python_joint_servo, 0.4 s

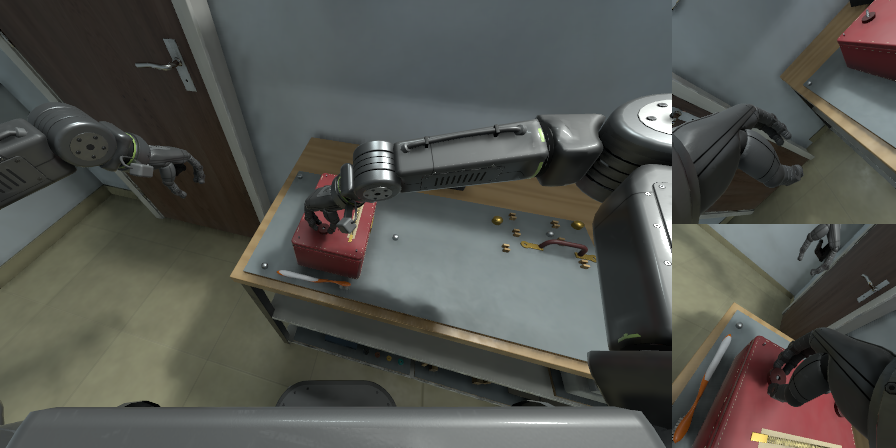R joints 101 30 -107 116 72 -45 36, 441 28 902, -1 -2 -100, 50 87 -2, 19, tips 13 22 104, 20 53 105, 5 54 105, -9 35 47, -18 35 43. L joints 100 76 -99 109 83 -54 16, 521 320 944, 0 0 -100, -94 35 0, 36, tips 13 -15 104, 20 -63 106, 5 -63 105, -8 -34 55, -18 -32 50. Torso joints 648. Base. Head 0 52. Camera 129 2 1311, 61 0 -79, 0 -100 0
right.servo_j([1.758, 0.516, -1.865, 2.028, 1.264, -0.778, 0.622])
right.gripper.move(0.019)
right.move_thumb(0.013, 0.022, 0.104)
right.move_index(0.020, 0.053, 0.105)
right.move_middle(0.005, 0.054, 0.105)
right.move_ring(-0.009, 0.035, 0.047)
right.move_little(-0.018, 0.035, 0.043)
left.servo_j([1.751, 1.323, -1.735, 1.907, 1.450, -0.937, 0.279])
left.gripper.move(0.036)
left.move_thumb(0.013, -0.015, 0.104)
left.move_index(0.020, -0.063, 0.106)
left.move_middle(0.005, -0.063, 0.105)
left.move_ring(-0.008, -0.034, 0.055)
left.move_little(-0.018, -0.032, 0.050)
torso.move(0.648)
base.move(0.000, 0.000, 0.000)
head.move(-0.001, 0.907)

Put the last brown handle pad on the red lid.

right.servo_j([1.724, 0.512, -1.880, 2.022, 1.213, -0.766, 0.640])
right.gripper.move(0.004)
right.move_thumb(0.014, 0.032, 0.102)
right.move_index(0.019, 0.047, 0.104)
right.move_middle(0.005, 0.049, 0.103)
left.move_ring(-0.008, -0.034, 0.056)
left.move_little(-0.017, -0.032, 0.049)
